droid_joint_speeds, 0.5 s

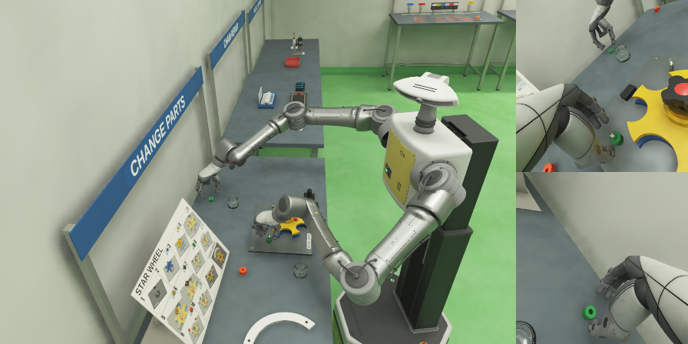R joints 76 47 -88 64 79 -36 28, 856 -282 48, 0 0 -100, 97 25 0, 42, tips 14 22 134, 25 80 135, 6 80 135, -11 44 71. L joints 51 40 -59 116 39 -70 50, 619 37 60, -2 -5 -100, -85 53 -1, 36, tips 14 -25 134, 26 -77 136, 7 -77 136, -11 -43 71. Torso joints 733. Base. Camera 696 1083 1070, -4 -83 -56, -100 8 -5

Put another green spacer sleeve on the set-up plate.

[-0.07, -0.06, 0.01, -0.08, -0.03, 0.06, -0.02, 0.70, 0.002, 0.014, 0.000, 0.000, -0.009, 0.000, 0.000, -0.010, 0.000, 0.000, 0.000, 0.000, -0.07, 0.50, 0.21, 0.02, 0.50, 0.30, -0.56, 0.65, 0.000, 0.000, 0.000, 0.000, 0.000, 0.000, 0.000, 0.000, 0.000, 0.000, 0.000, 0.000, 0.000, 0.000, 0.000, 0.000]
